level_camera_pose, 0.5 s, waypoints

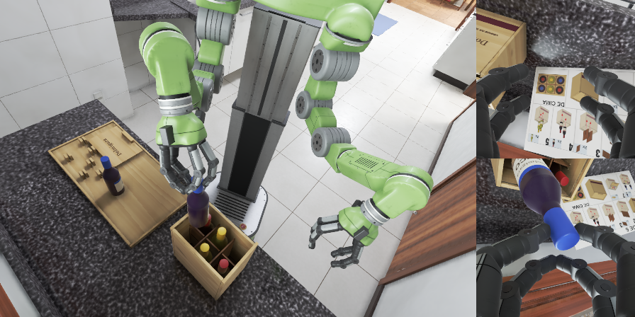R -31 449 288, 22 85 -48, 90 -37 -25, 20, tips 19 -11 145, 18 25 146, -18 5 145, -18 -5 145. L 323 620 232, -41 88 -23, 82 24 -52, 54, tips 18 35 147, 18 -34 147, -18 -35 147, -18 36 147. Base. Camera 874, 12 77 63, 99 -15 0
R492612322522585452590463475020t500500500i500500500m500500500r500500500 L581655308459588477582524448054t500500500i500500500m500500500r500500500 B500500500

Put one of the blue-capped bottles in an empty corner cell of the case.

R521615308528585456593465492005t500523488i500467486m500470480r500530480 Lr500501500
